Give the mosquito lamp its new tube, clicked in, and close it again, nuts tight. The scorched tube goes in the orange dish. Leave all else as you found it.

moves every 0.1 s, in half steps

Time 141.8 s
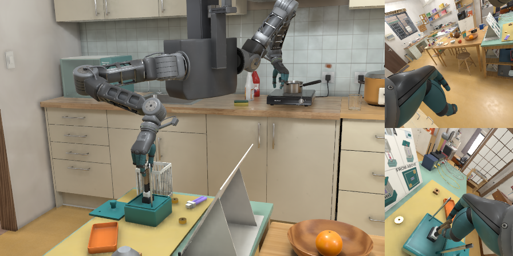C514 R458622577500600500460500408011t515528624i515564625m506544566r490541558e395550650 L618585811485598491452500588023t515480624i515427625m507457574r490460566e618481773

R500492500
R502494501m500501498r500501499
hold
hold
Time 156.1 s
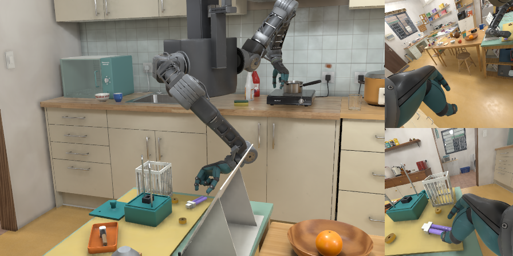C514 R507654611458569442419500559022t515521624i515573625m507543574r490540566e495558602 L618585811485598491452500588023t515480624i515427625m507457574r490460566e618481773

hold
hold
R500520500500504500500
R503540499500506500500
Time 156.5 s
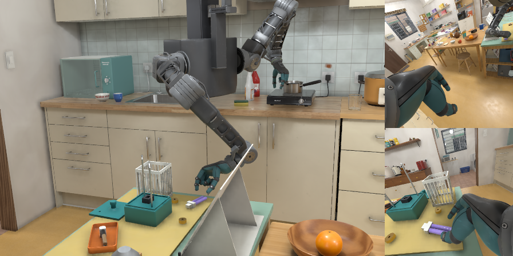C514 R507655611457570442420500559022t515521624i515573625m507543574r490540566e496559602 L618585811485598491452500588023t515480624i515427625m507457574r490460566e618481773

R502542501
R502530501
R500520500
R500512500
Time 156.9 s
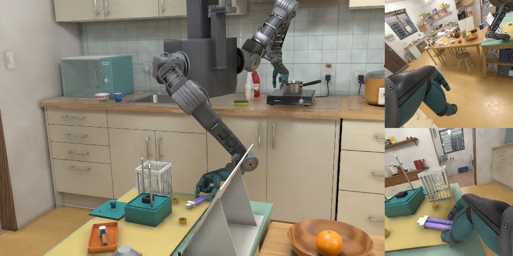C514 R507662611456569443421500561022t515521624i515573625m507543574r490540566e497564604 L618585811485598491452500588023t515480624i515427625m507457574r490460566e618481773

hold
hold
Rt499502500i500497500
Rt500507499i501493499m500500498r500500498
R498500499t500510498i501490498m500500497r500500497
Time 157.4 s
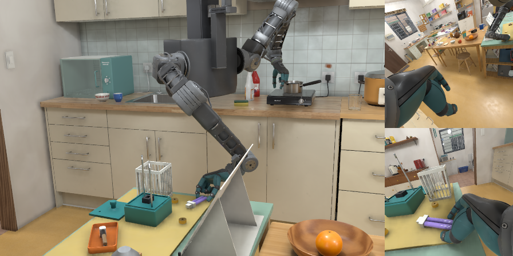C514 R507662611457570443420500561020t516522624i515571625m507544574r490540566e498564604 L618585811485598491452500588023t515480624i515427625m507457574r490460566e618481773

Rt500510498i501491498m500500497
Rt499507499i500494499m500500497r500500497
Rt500503500i500497500m500500497r500500497
Rt500500501i500500501m500500497
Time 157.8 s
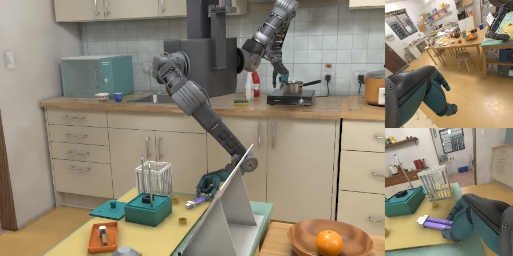C514 R507662611457570443420500561011t516528624i516566624m507544569r490541562e497564604 L618585811485598491452500588023t515480624i515427625m507457574r490460566e618481773

Rm500500497r500501498
Rt500502500i500497500
Rt500503499i500496499
Rt500504499i500496499m500500501
hold
R500496500504500498500
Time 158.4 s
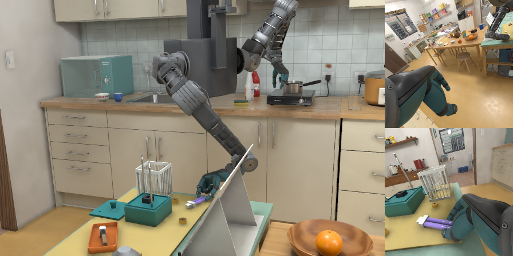C514 R507662611457570443420500561012t516528624i515566625m507544567r490542560e497564604 L618585811485598491452500588023t515480624i515427625m507457574r490460566e618481773

R496474495524500484500
R491450488542500469500e385450460
R484436476552502459500i500496499e350446462
R477440472555502458500t500505499i500495499m500500499
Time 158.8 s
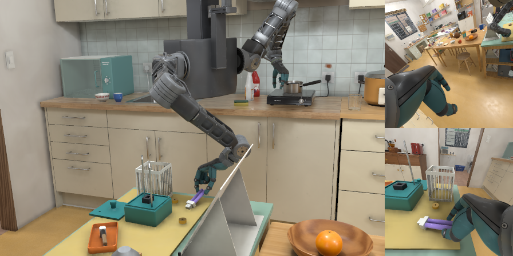C514 R506653609475591467421500561012t516528624i515566625m507544568r490542560e478556598 L618585811484598491452500588023t515480624i515427625m507457574r490460566e618481773

R477446468555500458500t500506499i501494499m500501499r500500499
R475452464555500458500t500505499i501495499
R469458458556500456500t500504499i501496499
R466464455556500456500t500503499
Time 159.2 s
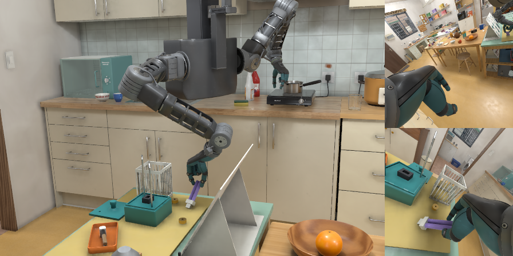C514 R501643603505600506421500561012t515528624i516565625m507544566r490541559e451549599 L618585811485598491452500588023t515480624i515427625m507457574r490460566e618481773

R464472451555500458500r500500501
R464480451555500458500m500500501
R464488451554500460500
R466496455547500463500t501504499
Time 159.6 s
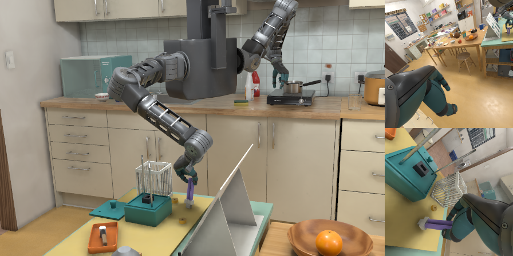C514 R494639594532585542421499561012t515528624i516565625m507544567r490542560e440550603 L618585811485598491452500588023t515480624i515427625m507457574r490460566e618481773

R476500465535498472500t501504500
R484502479522498483500t501505499
R494500490510500492500t500506499i500495499m500500499r500500499
Rt500504499i500497499
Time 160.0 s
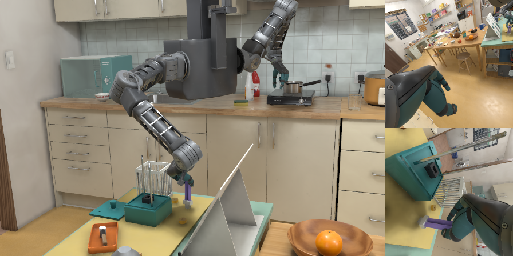C514 R492639590541574553421500561012t516528624i515565625m507544567r490542559e442553603 L618585811485598491452500588023t515480624i515427625m507457574r490460566e618481773

Rr500500501
Rm500500501r500500501
hold
hold
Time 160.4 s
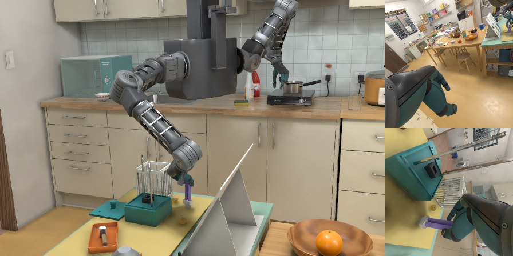C514 R492639590541574553421500561012t516528624i515566625m507544567r490542560e441553603 L618585811485598491452500588023t515480624i515427625m507457574r490460566e618481773

R496446500500504500500e474472508
R489394496496514500500
R463386485484546504500i500495499
R436416478476580509500t500505499
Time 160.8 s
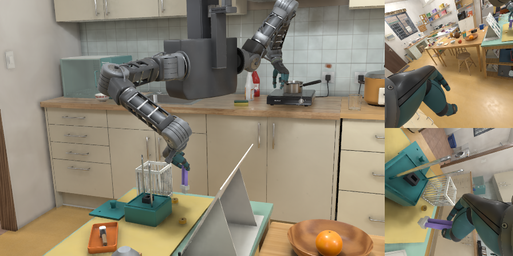C514 R488621588549579537436504577012t516528624i515566625m507544567r490542560e430546608 L618585811485598491452501588023t515480624i515427625m507457574r490460566e618481773

R424448478475602515500i501494499m500500499r500500499
R427470478475610518500t500507499i501493499m500500498r500501498
R434484475478610522500t500506499i501494499m500500497
R436490474483606525500t500503499i500497499m499500499e429506600
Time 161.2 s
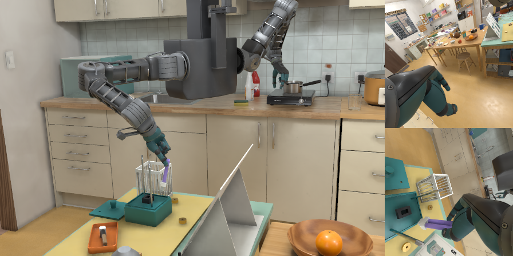C514 R473615581545587483506516598011t515529624i515565625m507544565r490542558e405545630 L618585811485598491452500588023t515480624i515427625m507457574r490460566e618481773

R452500479489582522500m499500501r500499501e458506568
R470512484494554515500e479508539
R486516492499526506500i501496499m500500502e492500514
R495512497r500500501e499498502
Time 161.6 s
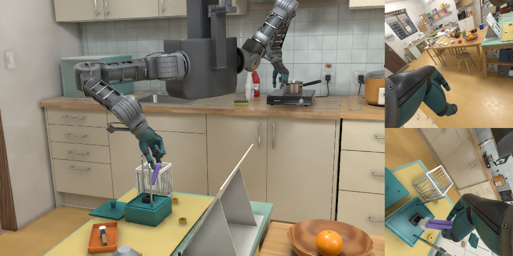C514 R466618578529590467537522590012t515528624i515566625m506544567r490541559e399546640 L618585811485598491452500588023t515480624i515427625m507457574r490460566e618480773

R500508500e501502498
hold
R500500500499500502500
hold
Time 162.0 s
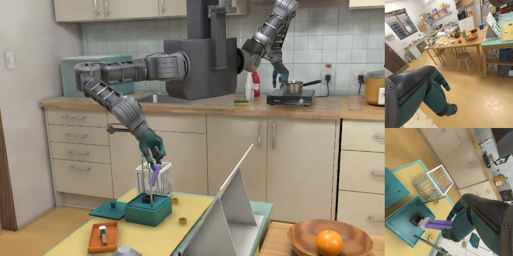C514 R467618578528590466537522590012t515528624i516565625m506544567r490542560e399546640 L618585811485598491452500588023t515480624i515427625m507457574r490460566e618481773

hold
hold
R500506504504506509500
R499512506508510518500
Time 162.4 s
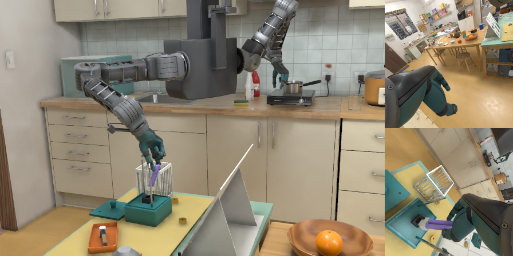C514 R466619578523592467539522590012t515528624i516565625m506544567r490542560e399546640 L618585811485598491452500588023t515480624i515427625m507457574r490460566e618481773

R500514504505508515500
R500510500
R499510502502500501500
R502508501
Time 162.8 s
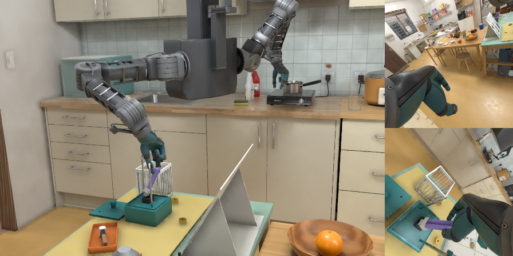C514 R466621579518593469539522589012t515528624i516565625m506544567r490542560e400545638 L618585811485598491452500588023t515480624i515427625m507457574r490460566e618481773

R505506503
R507502504
R505502503
R502502497503500499500
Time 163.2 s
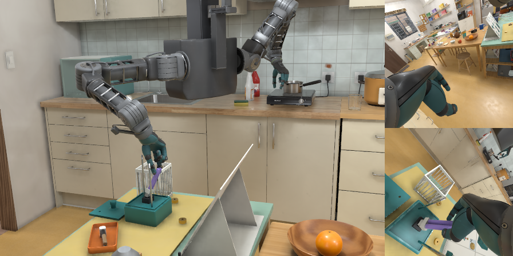C514 R467622579519593469539522589012t515528624i516565625m506544567r490542560e400545637 L618585811485598491452500588023t515480624i515427625m507457574r490460566e618481773

R496500495506502501500
R490498497510502503500
R487498499510502506500
R487498499512502507500
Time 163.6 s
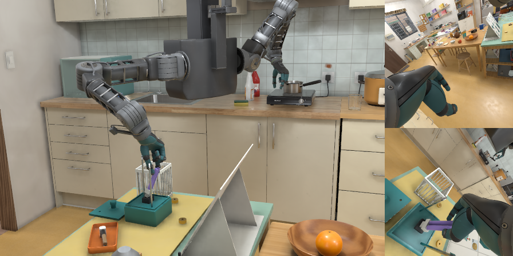C514 R465622579516596475540517590012t515528624i516565625m506544567r490542560e402545635 L618585811485598491452500588023t515480624i515427625m507457574r490460566e618481773

R485498498511502504500t502503500i500497500m500500501r500500501
R484500495511502502500
R484500495511500502500t502504499i500496499
R486500496511500502500t499503499
